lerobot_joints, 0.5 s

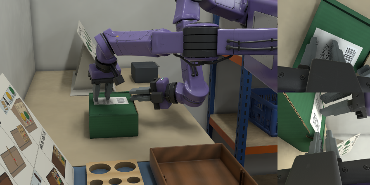R joints 116 -15 33 110 12 118 -155, 515 -92 96, 90 -41 -15, 18 2 98, 12. L joints 90 0 80 51 -56 -70 -3, 625 -96 92, 15 -38 -91, -94 -35 -1, 30. Torso joints 736. Base. Camera 546 1136 484, -4 -95 -30, -100 4 0
{"right_j1.pos": 115.7, "right_j2.pos": -14.7, "right_j3.pos": 33.3, "right_j4.pos": 110.5, "right_j5.pos": 11.9, "right_j6.pos": 117.9, "right_j7.pos": -154.6, "right_grip.pos": 13, "left_j1.pos": 89.9, "left_j2.pos": 0.2, "left_j3.pos": 79.7, "left_j4.pos": 50.7, "left_j5.pos": -55.6, "left_j6.pos": -69.7, "left_j7.pos": -3.1, "left_grip.pos": 32, "t1.pos": 736.1, "forward.pos": 0.0, "left.pos": 0.0, "turn_left.pos": 0.0}

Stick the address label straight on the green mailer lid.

{"right_j1.pos": 127.9, "right_j2.pos": -6.6, "right_j3.pos": 33.7, "right_j4.pos": 129.4, "right_j5.pos": 10.0, "right_j6.pos": 120.4, "right_j7.pos": -151.5, "right_grip.pos": 54, "left_j1.pos": 95.3, "left_j2.pos": 8.0, "left_j3.pos": 76.4, "left_j4.pos": 72.3, "left_j5.pos": -60.0, "left_j6.pos": -65.2, "left_j7.pos": 9.8, "left_grip.pos": 32, "t1.pos": 735.8, "forward.pos": 0.1, "left.pos": 0.0, "turn_left.pos": 0.0}
